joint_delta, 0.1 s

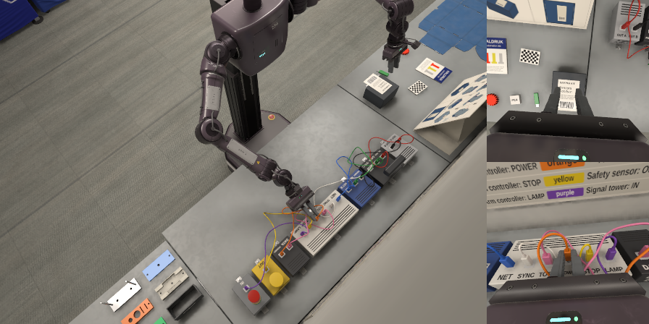R joints 62 49 -100 73 13 -24 -88, 724 -318 76, 91 0 -41, 0 -100 0, 12. L joints 86 74 -80 96 -83 -6 -68, 515 410 213, 25 0 -97, 0 -100 0, 29. Torso joints 760. Base. Camera 943 -727 1438, -40 24 -88, 67 74 -10

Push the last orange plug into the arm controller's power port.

R498497500494502502501488 B500500500
